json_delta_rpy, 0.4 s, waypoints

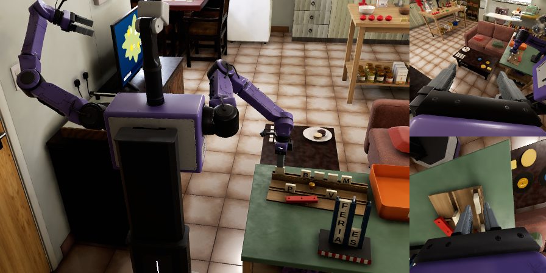R 304 -475 99, 0 0 -100, 98 -18 0, 27. L 480 378 652, 37 -82 -43, -93 -34 -13, 94. Base. Camera -1214 -348 1148, 85 12 -52, 12 -99 -3

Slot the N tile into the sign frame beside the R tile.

{"right": {"position": {"x": -0.5, "y": -0.1, "z": -27.2}, "rotation": {"roll": 0.5, "pitch": 0.2, "yaw": 0.0}, "grip": 0.30}, "left": {"position": {"x": -0.1, "y": -0.2, "z": 0.1}}}
